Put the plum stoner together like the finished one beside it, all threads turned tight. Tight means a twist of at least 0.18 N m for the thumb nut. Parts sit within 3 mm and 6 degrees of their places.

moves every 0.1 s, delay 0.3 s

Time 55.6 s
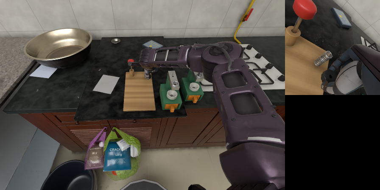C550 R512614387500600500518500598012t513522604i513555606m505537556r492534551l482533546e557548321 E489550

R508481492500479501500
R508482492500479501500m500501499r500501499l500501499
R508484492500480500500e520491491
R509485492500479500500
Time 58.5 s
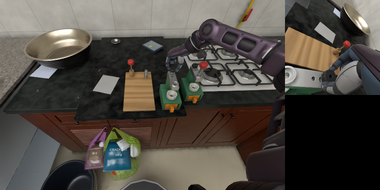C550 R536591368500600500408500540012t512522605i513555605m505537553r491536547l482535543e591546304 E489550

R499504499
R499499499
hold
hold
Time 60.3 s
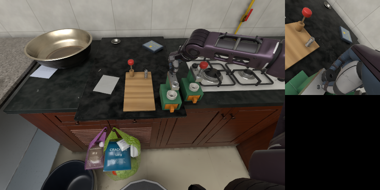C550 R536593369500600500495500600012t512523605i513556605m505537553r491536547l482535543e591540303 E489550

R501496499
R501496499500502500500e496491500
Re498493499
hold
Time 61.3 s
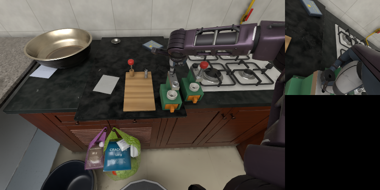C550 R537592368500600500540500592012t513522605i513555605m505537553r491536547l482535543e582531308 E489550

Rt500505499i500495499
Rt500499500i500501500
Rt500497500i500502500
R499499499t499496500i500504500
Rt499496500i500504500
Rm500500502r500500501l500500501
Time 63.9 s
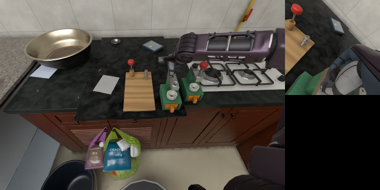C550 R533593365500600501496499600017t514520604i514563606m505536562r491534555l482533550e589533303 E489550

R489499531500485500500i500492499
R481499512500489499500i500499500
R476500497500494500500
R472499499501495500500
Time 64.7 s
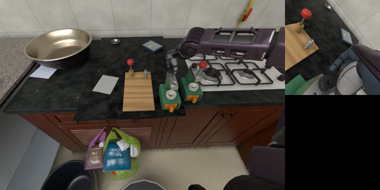C550 R531593372500600500471500596029t506506605i513560605m505536562r491534555l482533550e587534305 E489550

R522499505500494501500t497499500e509502491
R526500505499495499500
R515501512499492499500i499494500
R493500528500486500500i499490499
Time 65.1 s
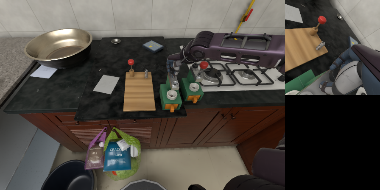C550 R535593364499600501456499590017t516520604i513563605m505536562r491534555l482533550e595535299 E489550

R477499524500485500500t500499500
R477500502500489500500i500499500
R479500488500494500500
R475499487501495500500t505504500e493495505
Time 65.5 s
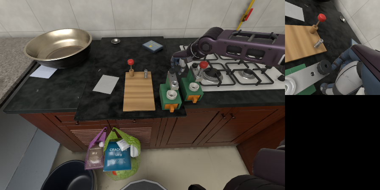C550 R538592373500600500443499582018t513518604i512560605m505536562r491534555l482533550e590537303 E489550

R486499482501491500500t509506501i500501500e503498497
R510499471500485500500t510513500
R524500479500485500500t506512499
R521500499500489501500t500503500
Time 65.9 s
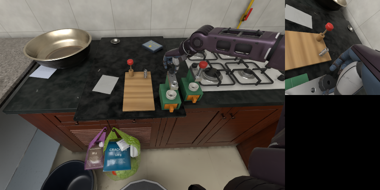C550 R530593370500600501435500576029t508507604i512561605m505536562r491534555l482533550e589536304 E489550

R517500513500493500500t498498500
R521500515500495500500
R508500518500492499500i499495499
R482500523500486500500i500491499
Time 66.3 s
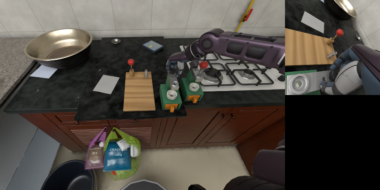C550 R537593365499600501423499564017t515520604i513563606m505536562r491534555l482533550e595539299 E489550

R469499513500485500500
R477500493500489500500i500499500e492497506
R486499480500493499500e504495496
R481499478500495500500t505505500
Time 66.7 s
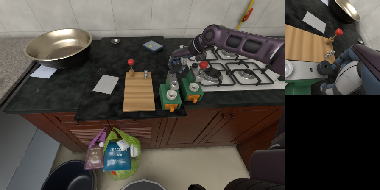C550 R536593373499600501414499552018t513518604i513561605m505536562r491534555l482533550e587542306 E489550

R493499478500495500500t509507500i500501500
R518499477500495500500t511514500
R529500490t506513499
R520500506t501503500
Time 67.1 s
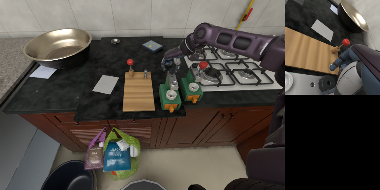C550 R530593368500600500410500543030t508506604i513561605m505536562r491534555l482533550e589541305 E489550

R511500518t498498500
R515500520
R504500520i499495500
R479500519i499492500e477497518
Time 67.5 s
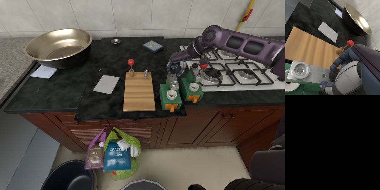C550 R538593365500600500408499539016t515521604i513562605m505536562r491534555l482533550e594543301 E489550

R469499507i500494500e482494513
R479499490i500499500e499494500
R488499479
R483499477i500501500
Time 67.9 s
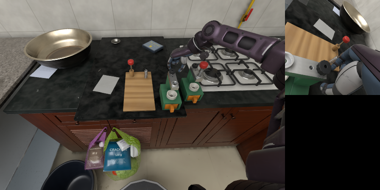C550 R536593373500600500408500540018t513518604i512561606m505536562r491534555l482533550e586542307 E489550

R494499477t510506501
R518499478t511513501
R528500491t506512500
R519500508t500503500
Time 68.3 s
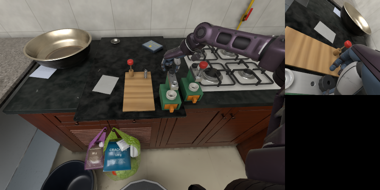C550 R531593368500600501408500540028t505508604i512561606m505536562r491534555l482533550e588541305 E489550

R511500518t498499500
R515499520t497497500
R504500520500500500500i499495499e488499510
R479500519i499492499
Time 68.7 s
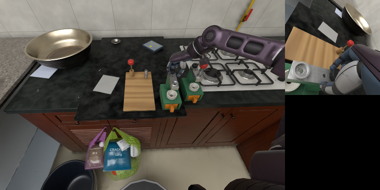C550 R538593365500600500408499540016t515520605i513562606m505536562r491534555l482533550e594542301 E489550

R469499507i500494499
R481499489i500499500
R500499481
R507499484t505504500
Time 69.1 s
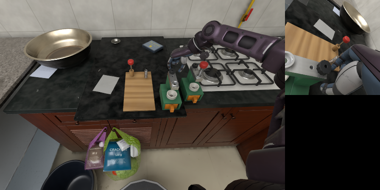C550 R538593373499600500408499539019t513518605i512562605m505536562r491534555l482533550e588542306 E489550

R505499491t507504500
hold
Rt501500500
hold
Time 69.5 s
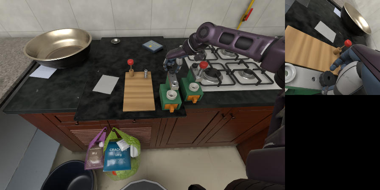C550 R535593369500600501408499539019t511517605i512561605m505536562r491534555l482533550e590542304 E489550

Rt499500500
R501499498
R505499497
R511499498
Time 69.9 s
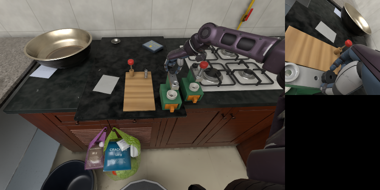C550 R536593368500600500408499539018t513518605i512561605m505536562r491534555l482533550e591542304 E489550

R519499503
R516499510
R492500516e483498515
R470500514i501492499
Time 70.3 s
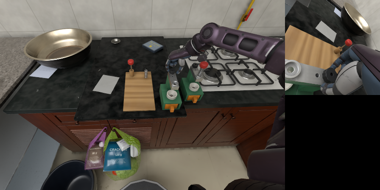C550 R539593368499600501408499539020t513518605i512564606m505536562r491534555l482533550e592543303 E489550

R471499499i501497500
R485499484i501500500
R487499478i500501500
R487499478t508504500
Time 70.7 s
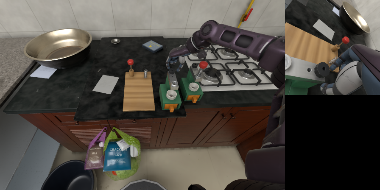C550 R534593373500600500408500539019t512517605i513560605m505536562r491534555l482533550e586542307 E489550

R506499477t512508500
R525499482t511513499
R525500499t504507499e511501490
R514500514t499501500
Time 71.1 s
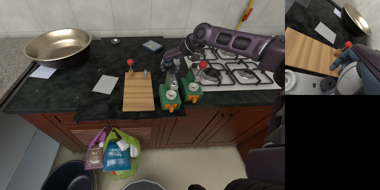C550 R531593367500600501408500539028t506508604i513561605m505536562r491534555l482533550e588541305 E489550

R512499520t497498501
R513500520
R492501520i499492499
R471500514i499491500
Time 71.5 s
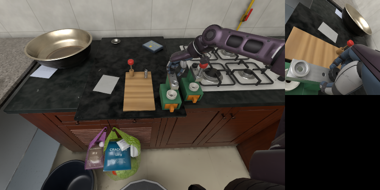C550 R538593366499600500408499539018t515520604i514565606m505536562r491534555l482533550e593541302 E489550

R471499498i500497500
R485498484i500501500
R487499478i500501500
R487499478t508504500i500501500
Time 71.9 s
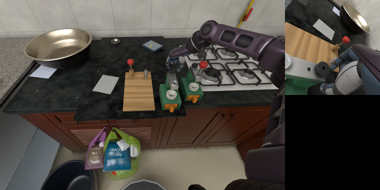C550 R536593373499600500408499539018t513517605i512560605m505536562r491534555l482533550e586542307 E489550

R506499477t510509500e516496486
R525499483t508513499
R525500499t502506499
R514500514t499500500
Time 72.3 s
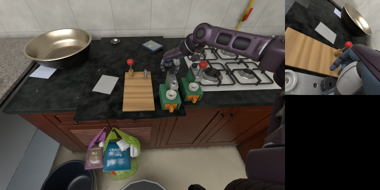C550 R531593366500600501408499539026t510510605i513561605m505536562r491534555l482533550e590541304 E489550

R512500520
R513500521t498498500
R493500520i499492499
R471500514t499499500i500491499
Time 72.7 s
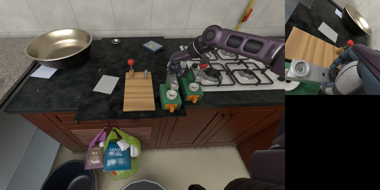C550 R539593367499600500408499539020t514519604i514566606m505536562r491534555l482533550e592542303 E489550

R471499498i500497500
R484499484i500501500e505493495
R486499478
R487499478t508504500i500501500
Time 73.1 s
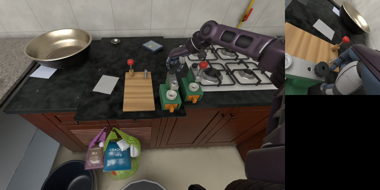C550 R536594373499600500408499539018t513518604i513560605m505536562r491534555l482533550e586543307 E489550

R506499477t511509500
R526499483t510514500
R525499499t503506500
R514499514t499500500
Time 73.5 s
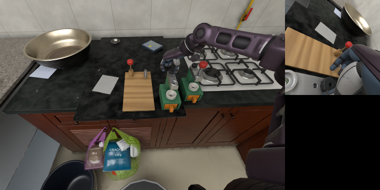C550 R531593367500600501408500539029t507508604i513561605m505536562r491534555l482533550e588540305 E489550

R512500520t497498500
R513500521i499496500
R494501522i498493499e482497515
R472501515i499490499e476495519
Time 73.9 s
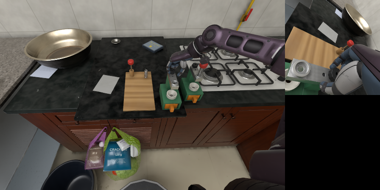C550 R539593367499600500408499539019t514519604i514565606m505536562r491534555l482533550e592542303 E489550

R472498498i500497499
R484498483i500500501
R486498478i500501500
R486499478t509504500i500501500
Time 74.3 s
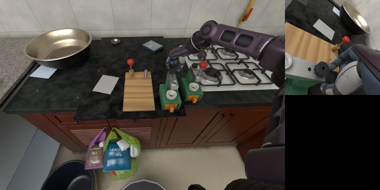C550 R535594373499600500408499539018t512517604i512560605m505536562r491534555l482533550e586541307 E489550

R506499477t512508501
R525499481t513514500
R525499498t504507500
R513500514t499501500
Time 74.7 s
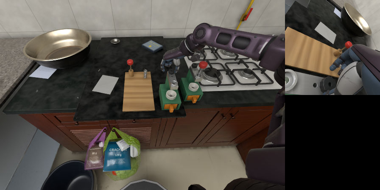C550 R531594368500600501408499539029t504507604i513561605m505536562r491534555l482533550e588540305 E489550

R512500520t497498500
R513500522e491500508
R494500523i498494500
R473501516i499490499
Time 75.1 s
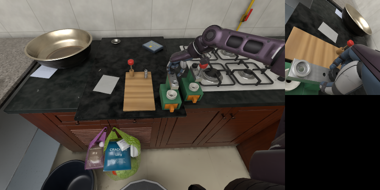C550 R539593367499600500408499539019t515519604i515564606m505536562r491534555l482533550e592542303 E489550

R472499498i500497500
R484499483
R486498478i500501500
R486498478t508504500
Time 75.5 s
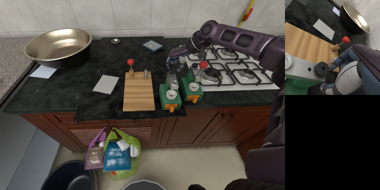C550 R535593373499600500408499539019t513517604i513560605m505536562r491534555l482533550e586541307 E489550

R506498478t511508501e516497486
R524499480t517513501
R522498497
R507500513t500502500
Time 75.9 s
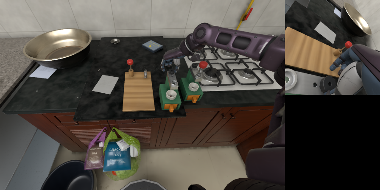C550 R531593368500600501408499539028t500508603i513561605m505536562r491534555l482533550e588540305 E489550

R494501517t497498500
R493501512
R495500503t498498500i499498500
Ri500499500
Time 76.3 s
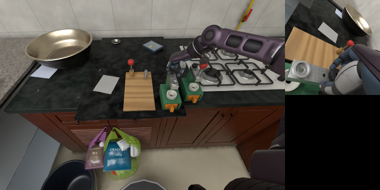C550 R538593366499600501408499539017t516520604i514562605m505536562r491534555l482533550e592541303 E489550

hold
hold
hold
hold
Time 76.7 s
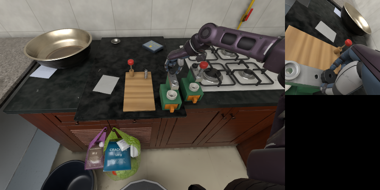C550 R536593368500600500408499539019t513518605i512561605m505536562r491534555l482533550e590541304 E489550

Rt500505500i500495500
hold
Rt500505500i500495500
Rt499500500i500495500
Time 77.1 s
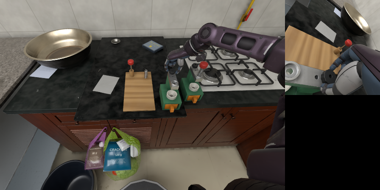C550 R536593368500600500408499539019t513518605i513561605m505536562r491534555l482533550e590541304 E489550

Rt500509498i501491498
Rt502522493i503480493m500500498r500500498l500500498
Rt503532486i505471486m500500497l501500498
Rt503532486r500500498
R499499499500503500500t503532486i506470485m500500497r500500498l501501498
R499499499500512499500r500500498
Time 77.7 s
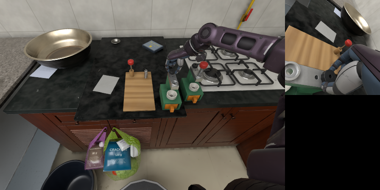C550 R536593368500600500408499539012t513521605i513555605m505536561r491534555l482533549e590541304 E489550

R499499499500520499500m500500497r500500498l500500498
R499499499500525500500r500500498l500500498e505487493
R500499500500526500500
R500499500501526500500t507532486m500500498r500500498l500500498e504491494
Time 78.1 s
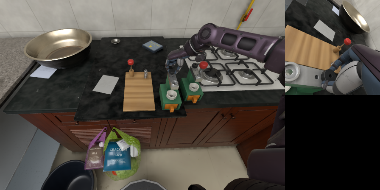C550 R536594369500600500411500545011t513523604i513555605m505536558r492534552l483533547e591540303 E489550

R500500500501526500500e504498496
R501499501501527500500t511532486i505471486m500500498r500501498l500501499
R501499501500527499500
R501499501500527499500t514532486m500501499l500501499
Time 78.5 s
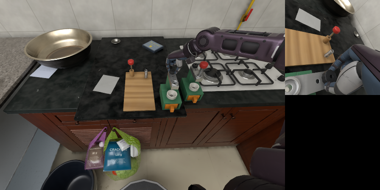C550 R536593368500600500430500571010t507523604i513554605m506536555r492534550l482533545e593536301 E489550

R501499500500527499500
R502499500500527500500t516532486m500501499r500501499l500501499
R502499500500525500500
R502499500500520499500t518532485i504472486
